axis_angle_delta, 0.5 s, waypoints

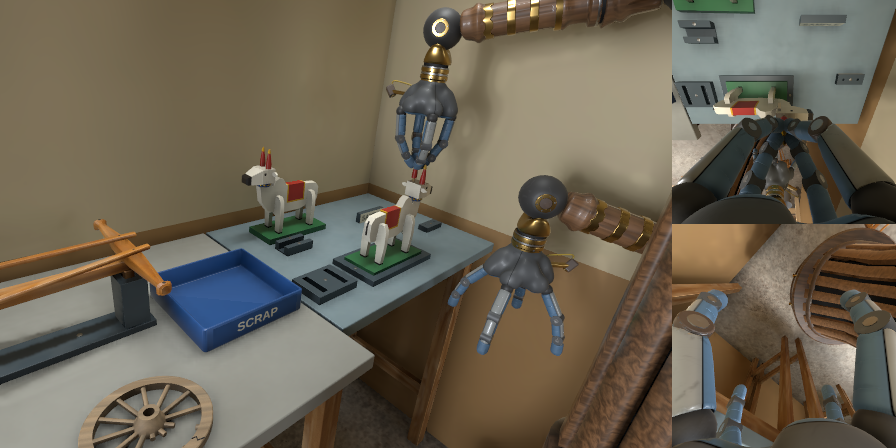R 339 58 787, 0 -1 -100, -79 62 0, 195, tips 0 -110 179, 109 0 179, 0 109 179, -109 0 179. L 564 254 1058, 0 0 -100, 100 3 0, 3, tips 0 11 179, 11 0 179, 0 -12 179, -12 0 179. Base. Camera -377 456 1273, 92 -3 -39, 2 -99 11

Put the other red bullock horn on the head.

right position: 0.0 0.0 0.0; rotation: -0.80 0.59 0.03 0.1; thumb: 0.0 0.0 0.0
left position: 0.0 0.0 -0.9; rotation: 0.10 -0.99 0.11 0.1; gripper: 0.0; thumb: 0.0 -0.3 -0.2; index: -0.7 0.0 -0.4; middle: 0.0 0.6 -0.3; ring: 0.6 0.0 -0.4
base: 0.0 0.0 0.0
